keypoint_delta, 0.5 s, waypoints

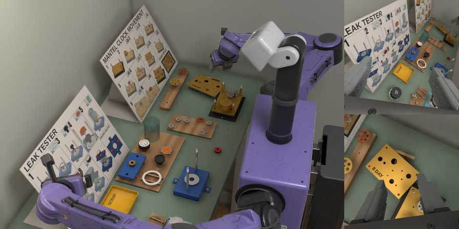R 175 1323 1792, -15 87 47, 96 0 30, 50. L -269 1117 1033, 2 50 87, 98 -16 7, 94. Base. Camera 1461, 0 66 75, 100 0 0

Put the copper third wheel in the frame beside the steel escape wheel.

R380511593504500507506500500 L500500499500500500500500501
